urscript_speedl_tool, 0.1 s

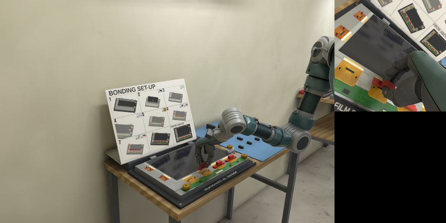R 145 499 932, 0 100 -1, -66 1 75, 7, tips 14 37 124, 23 58 125, 6 59 125, -10 43 56, -22 41 51. Base. Camera 565, 0 30 95, 100 -1 0

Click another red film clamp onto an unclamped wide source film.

speedl(in_tool([0.002, 0.001, 0.003, 0.00, 0.00, 0.00]), a=5)
rq_move(255)
set_thumb([0.000, 0.000, 0.000])
set_index([0.000, 0.000, 0.000])
set_middle([0.000, 0.000, 0.000])
set_ring([0.000, 0.000, 0.000])
set_little([0.000, 0.000, 0.000])
set_base([0.000, 0.000, 0.00])
